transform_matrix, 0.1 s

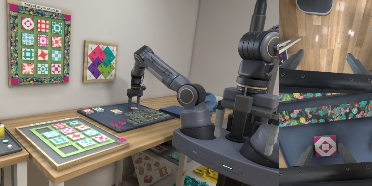R -77 -723 33, 0 0 -100, 100 -2 0, 64. L 414 163 229, 0 0 -100, 0 100 0, 110. Base. Camera 955 332 421, -70 -69 -19, -71 70 9
right matrix: 0.019 1.000 0.002 -0.077 1.000 -0.019 0.004 -0.723 0.004 0.002 -1.000 0.033; gripper: 0.064
left matrix: -1.000 0.000 -0.002 0.414 0.000 1.000 0.001 0.163 0.002 0.001 -1.000 0.229; gripper: 0.110
base: 0.000 0.000 0.000

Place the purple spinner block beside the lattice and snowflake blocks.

right matrix: 0.019 1.000 0.001 -0.077 1.000 -0.019 0.003 -0.723 0.003 0.001 -1.000 0.024
left matrix: -1.000 0.000 -0.001 0.414 0.000 1.000 0.000 0.163 0.001 0.000 -1.000 0.229
